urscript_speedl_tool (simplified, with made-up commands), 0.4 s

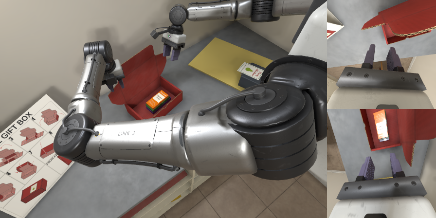R -20 634 705, -23 90 -36, -67 12 73, 42. L -240 607 526, 6 100 4, 95 -7 30, 32. Base. Camera 880, -7 83 55, 100 8 0

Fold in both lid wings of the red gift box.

right: speedl(in_tool([-0.165, 0.067, 0.019, -0.14, 0.54, -0.22]), a=5)
right: rq_move(155)
left: speedl(in_tool([0.023, -0.036, 0.026, -0.03, 0.04, 0.71]), a=5)
left: rq_move(160)
set_base([0.000, 0.000, 0.000])
